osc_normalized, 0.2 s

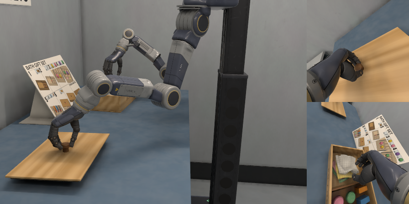R 473 -217 166, 0 0 -100, 64 77 0, 32, tips 15 24 124, 21 70 126, 4 70 125, -12 71 122, -27 73 109. L 492 517 64, 0 0 -100, -98 -18 0, 20, tips 15 -30 124, 20 -66 125, 3 -65 125, -13 -59 121, -28 -61 109. Base. Camera 131 1483 475, 7 -96 -26, -100 -8 2

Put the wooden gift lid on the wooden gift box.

[0.000, 0.000, 0.000, 0.000, 0.000, 0.000, 0.35, 0.000, 0.000, 0.000, 0.000, 0.000, 0.000, 0.000, 0.000, 0.000, 0.000, 0.000, 0.000, 0.000, 0.000, 0.000, 0.002, -0.006, 0.083, 0.000, 0.000, 0.000, 0.89, 0.000, 0.000, 0.000, 0.000, 0.000, 0.000, 0.000, 0.000, 0.000, 0.000, 0.000, 0.000, 0.000, 0.000, 0.000, 0.000, 0.000, 0.000]
